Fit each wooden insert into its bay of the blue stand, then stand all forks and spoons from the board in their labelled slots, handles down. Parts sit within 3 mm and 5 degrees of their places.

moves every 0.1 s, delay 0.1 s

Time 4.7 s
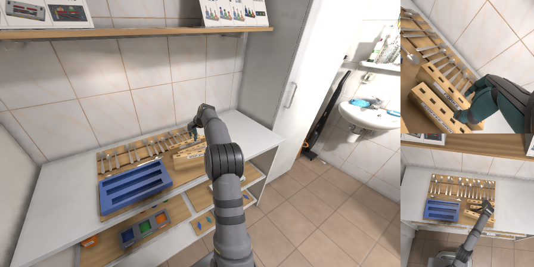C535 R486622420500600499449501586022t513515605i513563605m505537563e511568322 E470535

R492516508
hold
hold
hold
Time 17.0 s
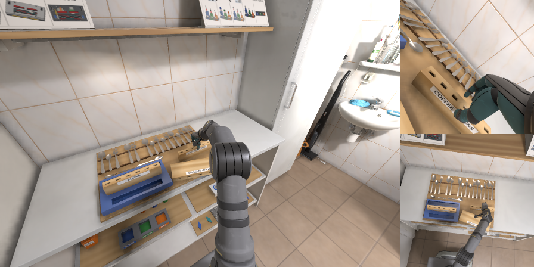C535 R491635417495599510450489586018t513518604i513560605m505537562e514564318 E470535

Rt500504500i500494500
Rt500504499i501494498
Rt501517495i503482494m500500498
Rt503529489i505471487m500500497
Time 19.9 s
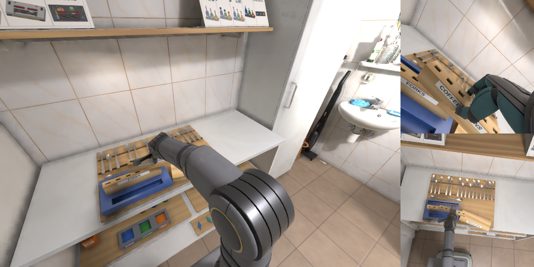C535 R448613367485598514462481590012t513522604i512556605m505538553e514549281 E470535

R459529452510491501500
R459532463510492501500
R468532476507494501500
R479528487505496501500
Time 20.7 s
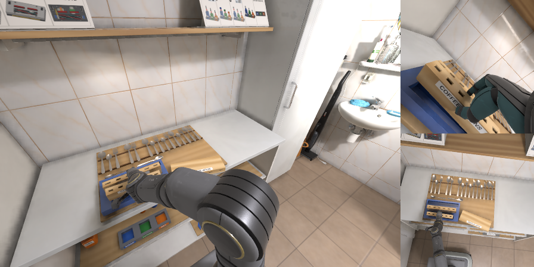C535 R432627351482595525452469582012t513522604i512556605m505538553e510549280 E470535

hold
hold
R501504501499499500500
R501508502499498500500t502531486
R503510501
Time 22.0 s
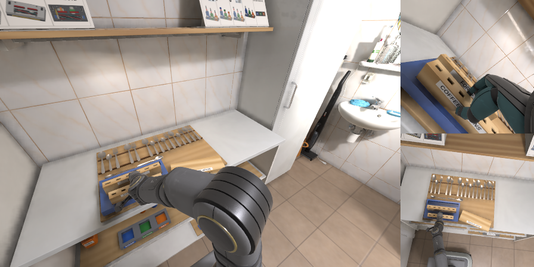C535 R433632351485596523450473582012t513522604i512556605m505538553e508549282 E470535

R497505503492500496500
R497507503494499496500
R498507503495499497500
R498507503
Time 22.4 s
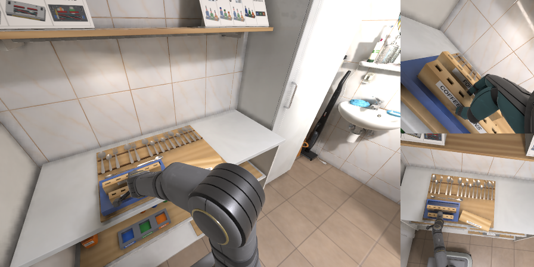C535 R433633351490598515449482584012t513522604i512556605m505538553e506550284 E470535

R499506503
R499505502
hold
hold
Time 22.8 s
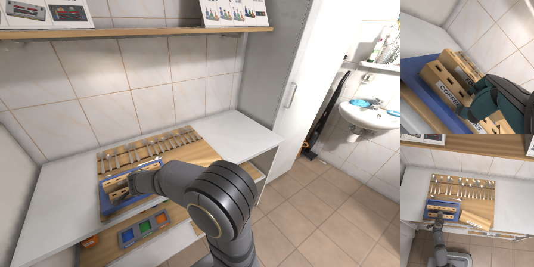C535 R432636352492599513448485584012t513522604i512556605m505538553e505551286 E470535

hold
R500500501
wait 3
Rt501525491i505475489
Rt500509498i501491498
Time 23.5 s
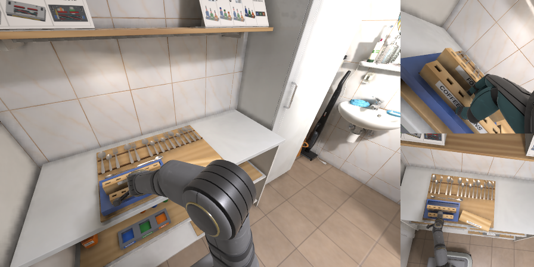C535 R432636352492599513448485584012t513522604i512556605m505538553e504551287 E470535

Rt500499500i500501500
Rt500499500i500501500
Rt500498500i500501500
R501500501t500498500i500501500
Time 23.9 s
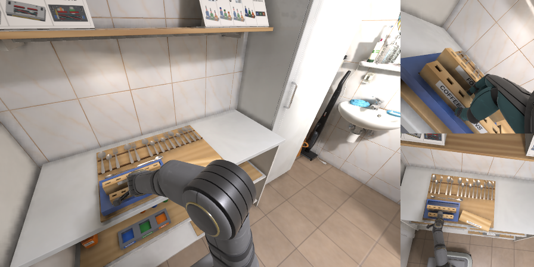C535 R432636352492599513448485584016t513520604i512558605m505538553e504551286 E470535

Rt500494500i500505500m500500501
Rt500495500i501506500m500499504
Rt500497500i501504500m500500505
Ri501501500m500500505
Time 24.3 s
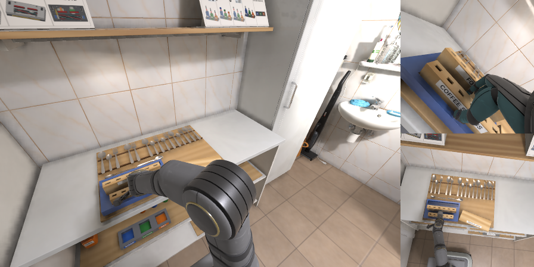C535 R432636352492599513448485584023t513515604i513563606m505537555e504551287 E470535

Ri500499500m500500505
R500497501m500499504
R500494500t500501500
R500486500
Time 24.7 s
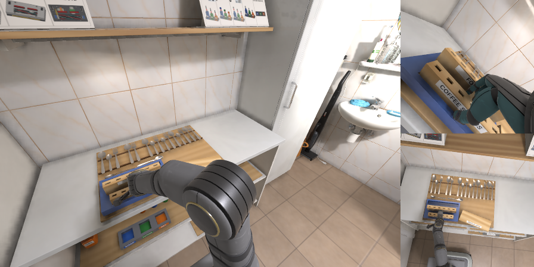C535 R432636352492599513448485584023t513515604i513563606m505537561e504551286 E470535

R500480500m500500501
R500482500
hold
hold
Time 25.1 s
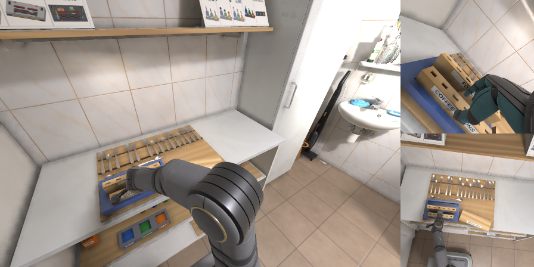C535 R432631352492599513448485584022t513516604i513563606m505536562e506550285 E470535

hold
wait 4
R501500502
hold
hold
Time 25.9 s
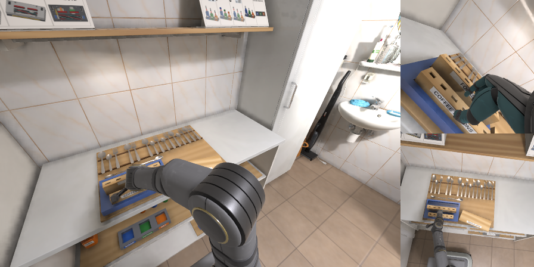C535 R432630352492599513448485584022t513516604i513563606m505537562e507550284 E470535

hold
hold
R501490502500503499500t500505500i500494500
R501481505500506498500t500510500
R500474519500508496500i500494500
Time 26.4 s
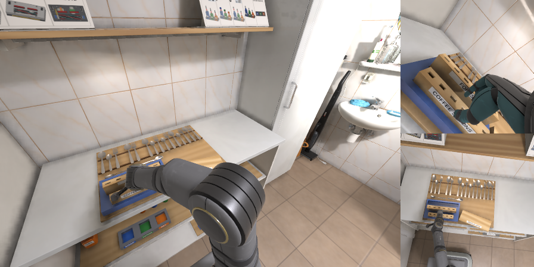C535 R432629353492599513449485585018t513518604i513560606m505537562e507550284 E470535

R500475536500507495500t500503500i500494500
R499481552500506495500t500503500i500495500
R499489563499503495500t500506499i501491498m500500499
R500498568498501496500t499500500i500498499m499500500
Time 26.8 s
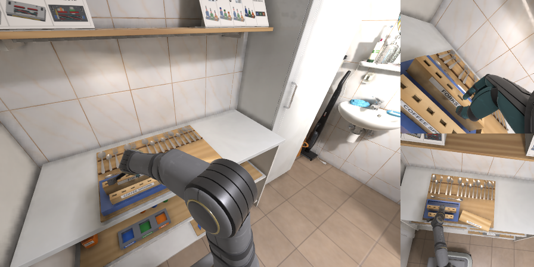C535 R434630361498599513454487588008t513524604i513554606m506537562e507558286 E470535

R501505570497500497500t500503499i500495499
R503514569496499499500t501510497i502490497m500500498
R504521567495497500500t500502500i500499500m501500500
R505529563494496500500t500497501i499505501m500500501
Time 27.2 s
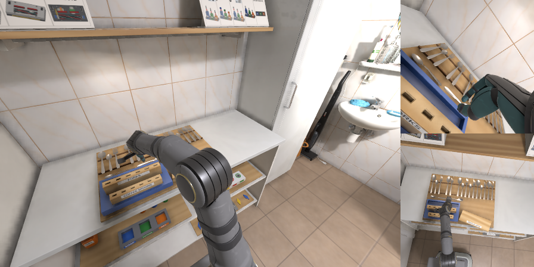C535 R432624384502600509454492589000t513531603i514545603m505537561e499556301 E470535

R506536558493495501500
R506541546493496501500i499505501
R506544532494497501500
R504538518
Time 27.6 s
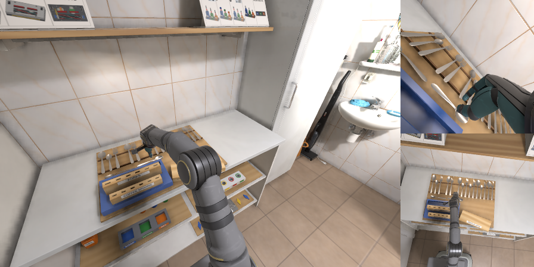C535 R434635400501600502450499587005t513526604i513552605m505537563e496568317 E470535

R503530509
R501519503
hold
hold
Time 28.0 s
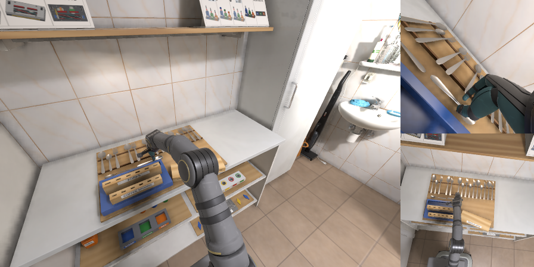C535 R434644403501600500449501586006t513526604i513552605m505537563e496574323 E470535

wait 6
R500499499
hold
hold
hold
R501505501500501500500t500502500i500499500
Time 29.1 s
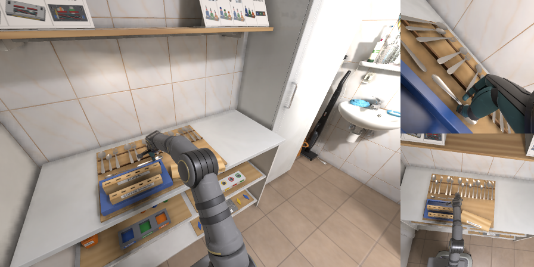C535 R434644403501600500449501586006t513526604i513552605m505537563e496574323 E470535

R502509501500503501500t500504500i501496500
R502509501t500504500
Rt499504500i500496500
Rt500504500i500496500
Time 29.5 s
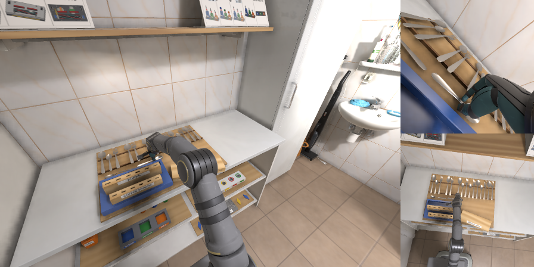C535 R434646403500600500451500587001t513529604i514549605m505537563e495574323 E470535

Rt500504500i500496500
Rt500504500i501495500
Rt500502499i500497499m500500499
Rm500500498
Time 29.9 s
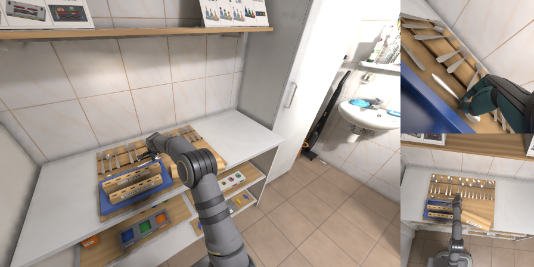C535 R434646404499600500452499587000t513531605i513547606m505537563e495574323 E470535

hold
Rt501503499i501496498m500500498
hold
R502503500
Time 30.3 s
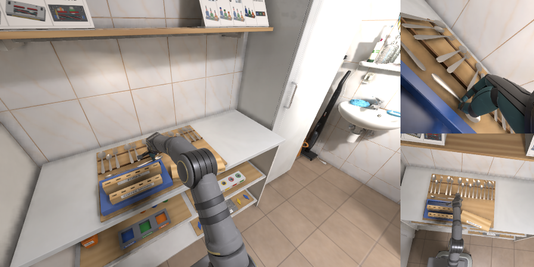C535 R434646404499600500452499587000t513532604i513548605m505537561e495574323 E470535

R506503502
R511503505
R520503511
R529503516
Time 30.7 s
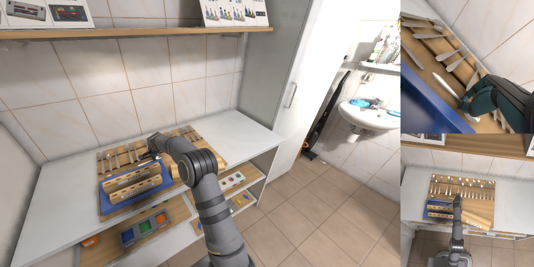C535 R436646404499600500451500587000t514532604i514547605m505537560e496574323 E470535

R539503522t498503500i500497500m500500499
R545503526
R547503527502500500500
R544503525504500502500
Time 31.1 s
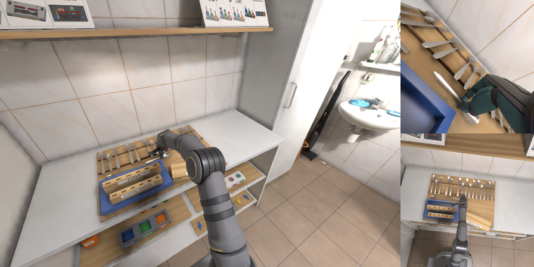C535 R448654409499600500451500587000t515531605i514547606m505537559e503582324 E470535

R537503520506500502500
R530503516506500502500
R520503510
R512503506502500501500
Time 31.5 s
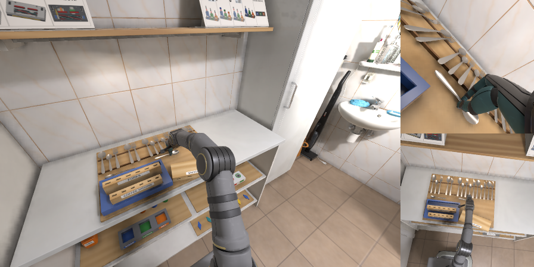C535 R458653415497600506451494587000t516532605i514547606m505537559e509582326 E470535

hold
hold
hold
hold
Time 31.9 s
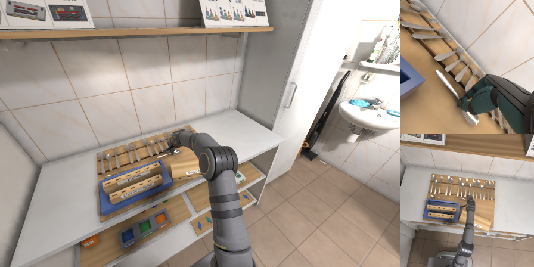C535 R458646417496600507451492587000t516533605i514547606m505537559e509575328 E470535

R502502501t498501499i500498499
R502501501t501500500i500499500
R502499501t500499500i500501500
R502495501t500498500i500502500
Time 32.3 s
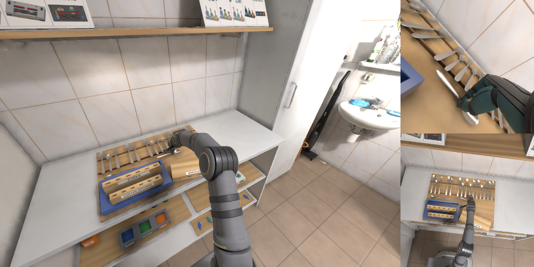C535 R458646417496600507452492587000t516532605i513548606m505537559e509575327 E470535

R501488500t499497500i500502500
R502481500501500501500t500497500i500503500
R509479499506500502500t498492500i499508500m500500501
R519481497512499505500t497487500i499512499m500500502
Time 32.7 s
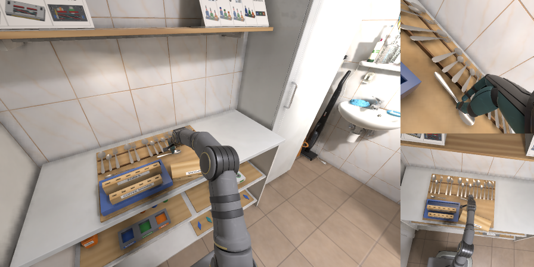C535 R458643417496600507452492587002t516529605i513550606m505537559e510574327 E470535

R530483492517498507500t497484500i499515500
R539484487521498509500i500511500m500500502
R544484482523498510500
R547485478524498511500
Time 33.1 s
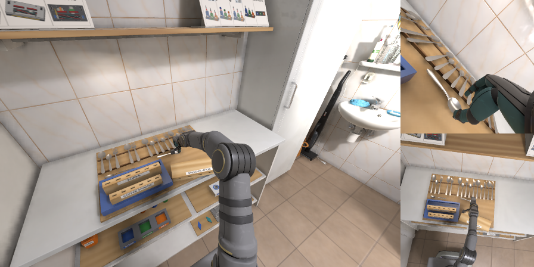C535 R467637416489596524452473583024t513514605i513565606m505537562e517567321 E470535

R548484474525499512500
R548484471525499512500
R548484466525500513500e545494467
R549486463524500514500
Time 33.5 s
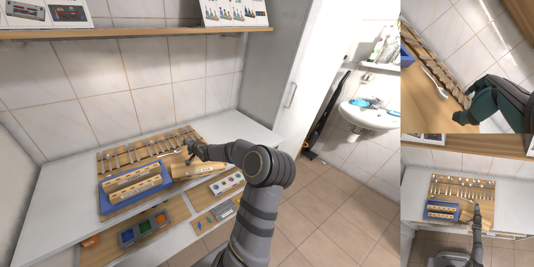C535 R481632409478585548455447572027t513512605i513566606m505537562e534563312 E470535

R549489458523501514500
R550492455523502515500
R551495452523503515500
R552500450523504515500
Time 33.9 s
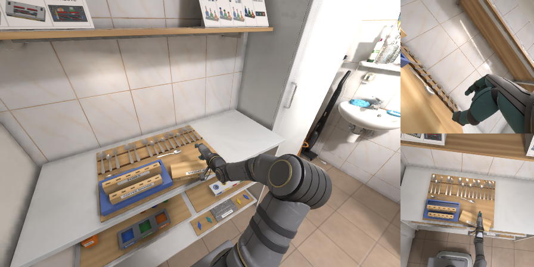C535 R496628397467566568466425557027t513512605i513566606m505537562e545562302 E470535

R554507449523505515500
R555515449522507515500e550537487
R555527454522508514500e557555493
R552538462522510513500
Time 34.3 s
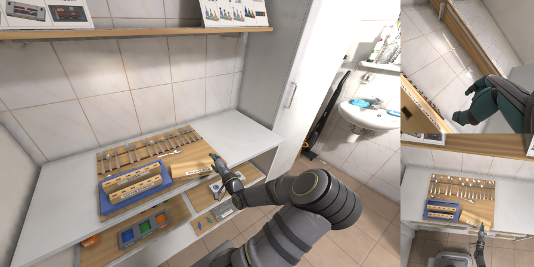C535 R514637380463542583481409538027t513512605i513566606m505537562e558574295 E470535

R543546478521509511500
R531547493519508509500
R516538506514506505500
R505525513509504503500
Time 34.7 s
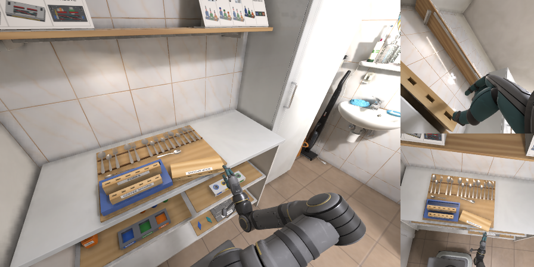C535 R527648374467518593495402517027t513512605i513566606m505537562e574596297 E470535

R499513512
R498506508
hold
hold
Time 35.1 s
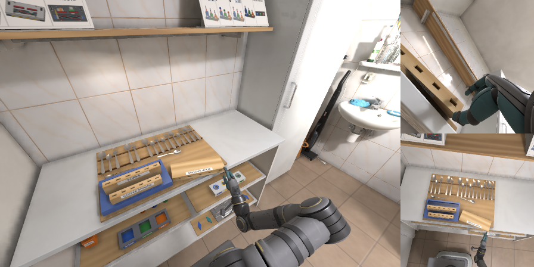C535 R528652377470512595497401511027t513512605i513566606m505537562e576607301 E470535

hold
hold
hold
R499501501
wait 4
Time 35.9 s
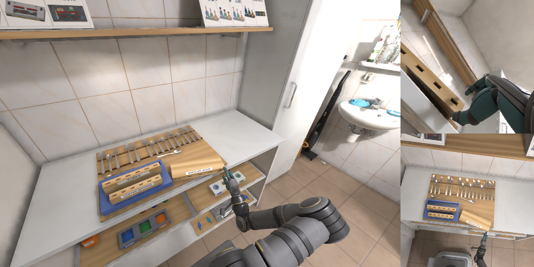C535 R528653377470512595497401512027t513512605i513566606m505537562e576607302 E470535

R496501512t500506500i500495500
R493502523
R492502526t500506500i500494500
R494501522t500505500i500493500
R496501513t500505500i500493500
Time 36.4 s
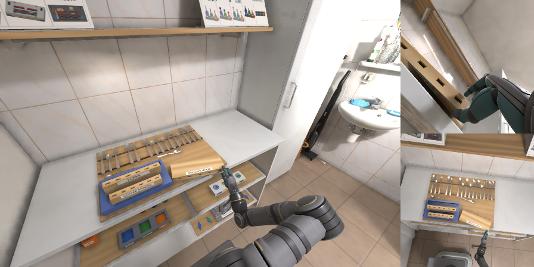C535 R526653382469512594497401512019t513517605i513562606m505537562e575609305 E470535

Rt500505500i500493500
Rt500501499i500496499
R499500502t501513496i502484495m500500499
Rt502526490i504473488m500500497
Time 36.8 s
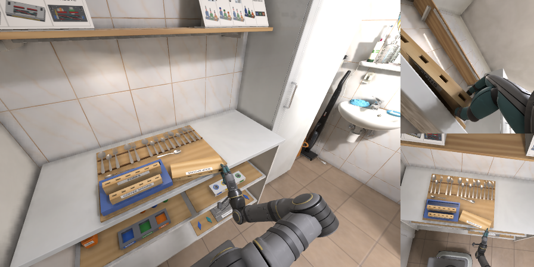C535 R525653385470512595497401512015t513520605i513558606m505537562e574610306 E470535

Rt503534485i506466483
Rm500500497
Rt503532486m500500497
hold
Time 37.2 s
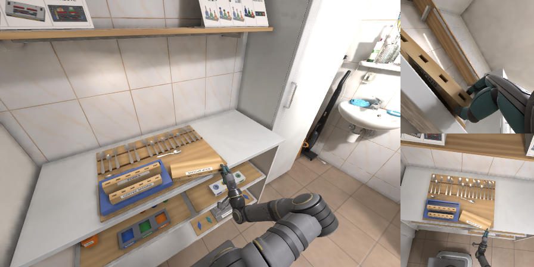C535 R525653385470512595497401512012t513522604i514556605m505537559e574610306 E470535

Rm500500497
hold
hold
R499498501497500499500m500500498
R499496502495500499500
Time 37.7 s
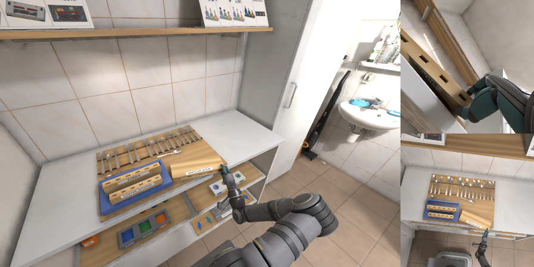C535 R525653385470512595497401512012t513522604i513556605m505537555e574610306 E470535

R499493503491500498500
R499490503488500497500m500501498
R499487504485500496500e494462486
R498485505482500495500e490455483
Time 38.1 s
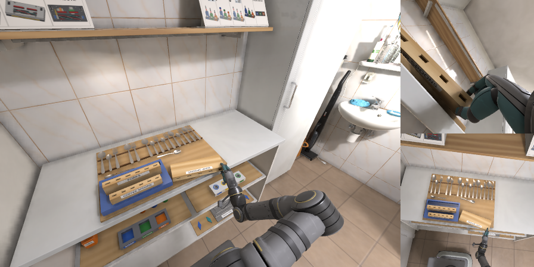C535 R525651386470521593495402520012t513522604i513556605m505537553e574605305 E470535

R498483506480500494500e485450482
R497483508478500494500
R497483508477500494500
R497484509477500494500
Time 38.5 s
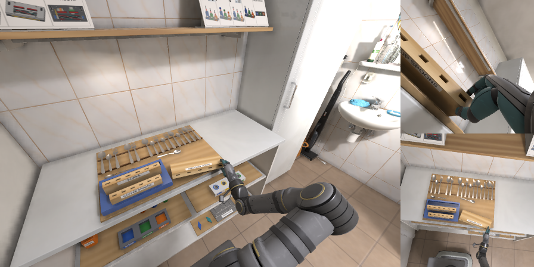C535 R525647388472541586489409540013t513522604i513556605m505538552e570591300 E470535

R496484510477500494500
R496485511478500494500
R496486512478501494500
R496487513478500494500
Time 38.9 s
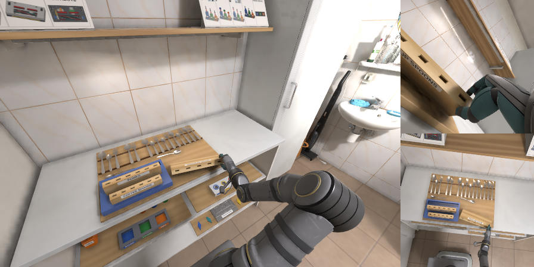C535 R524643391475562574483422560013t513522604i513556605m505538552e560575295 E470535

R496487514477500494500t505533485i506468484
R495488515477500494500
R495489516477500494500
R495491517477501494500e497499497
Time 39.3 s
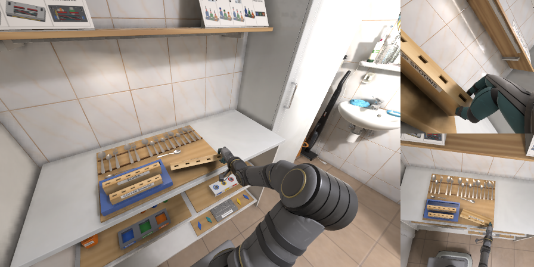C535 R523640394479579557479439577013t512522604i512556605m505538552e549566292 E470535

R495492517477501494500e515510501
R496493518477501493500
R497494519478501493500
R498495519478501493500
